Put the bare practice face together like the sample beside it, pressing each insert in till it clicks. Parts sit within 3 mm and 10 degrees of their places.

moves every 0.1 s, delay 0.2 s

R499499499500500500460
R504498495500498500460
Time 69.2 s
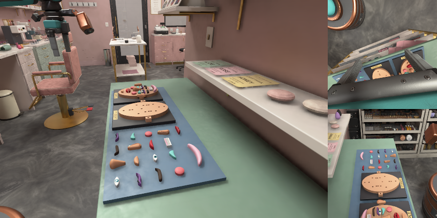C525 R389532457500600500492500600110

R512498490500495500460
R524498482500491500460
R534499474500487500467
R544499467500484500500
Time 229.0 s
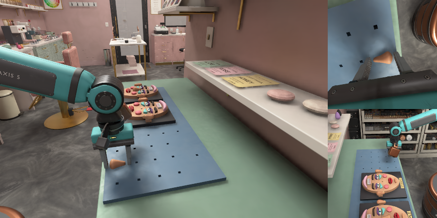C525 R463601359500600501403500478057

R499498500500500500490
R499499500500500500490
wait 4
R500489499
R500478501
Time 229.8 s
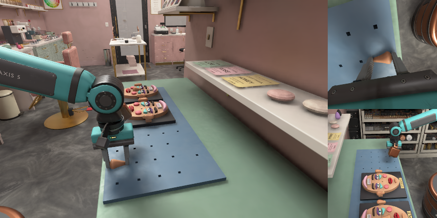C525 R463601359500600500403500478047

R500467507
R500463517
R502464533
R503468547
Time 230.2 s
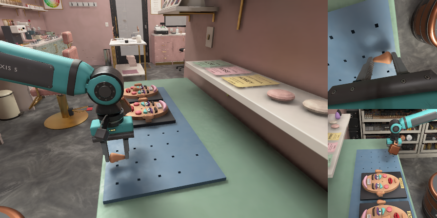C525 R463594361500600501402500478047

R504476557
R505484562
R505491565
R505496566
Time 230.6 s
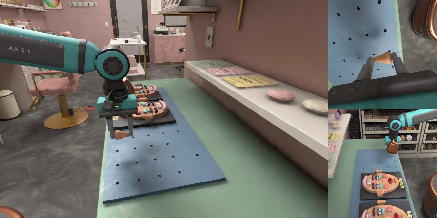C525 R465583377500600500402500478047

R505498566
R505499565
R505499565
R505499565
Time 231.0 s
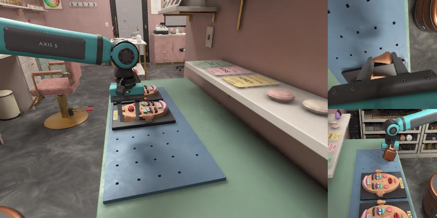C525 R468582400500600500402500478047

R505499565
R505499564
R504500560
R504503554
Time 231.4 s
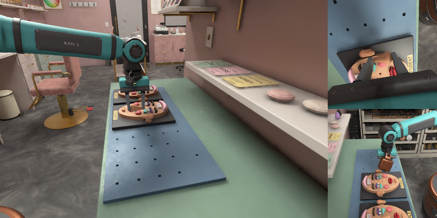C525 R471582423500600500402500478047

R503506542
R502507529
R500505515
R500502506
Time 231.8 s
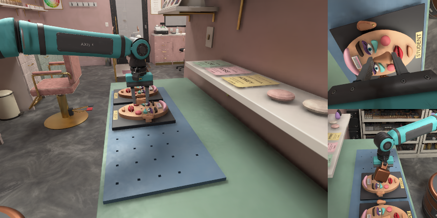C525 R473584441500600500403500478047

R499500501500500500500
hold
R499498499
R499499499
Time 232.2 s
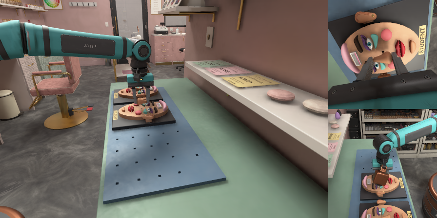C525 R473585444500600500402500478047

R499506499
R499514499
R499517499
R500514499
hold
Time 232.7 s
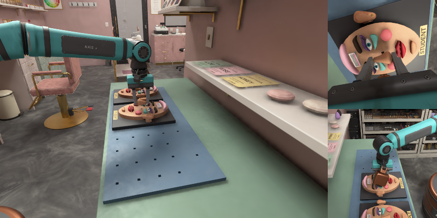C525 R473588444500600500402500478047

hold
hold
R499501499
R499500499
R499499499
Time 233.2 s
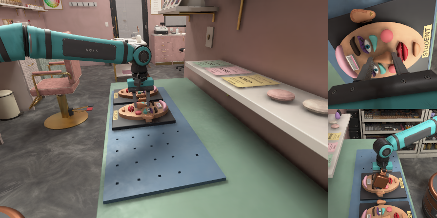C525 R473590444500600500402500478047

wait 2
R499500498
R499501498
hold
R500501499
hold
R499499500
